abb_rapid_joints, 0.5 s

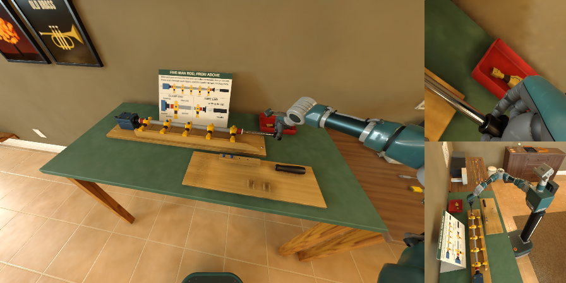R joints 100 56 -110 87 66 -53 50, 654 -319 74, -1 -4 -100, 99 -16 0, 11, tips 15 28 124, 15 65 125, 7 45 63, -10 42 56, -22 41 51. Torso joints 655. Base. Head 0 44. Camera 136 -5 530, 72 0 -70, 0 -100 0
MoveAbsJ [99.9,56.3,-110.0,86.5,66.5,-53.1,50.0], vmax, fine, tool0;
g_MoveTo 11.4;
Set_thumb [15.2,28.4,124.2];
Set_index [15.2,64.6,125.1];
Set_middle [6.8,45.0,63.0];
Set_ring [-9.9,42.3,56.1];
Set_little [-21.7,41.3,51.0];
Set_torso [654.6];
Set_base [0.0,0.0,0.0];
Set_head [-0.1,44.0];

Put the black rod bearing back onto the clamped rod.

MoveAbsJ [99.5,54.9,-109.6,87.0,65.6,-54.2,52.4], vmax, fine, tool0;
g_MoveTo 0.0;
Set_thumb [17.0,47.4,117.6];
Set_index [18.4,45.1,118.3];
Set_middle [6.8,45.1,63.1];
Set_ring [-10.4,41.8,56.7];
Set_little [-21.2,40.8,51.8];
Set_base [0.0,-0.1,0.0];
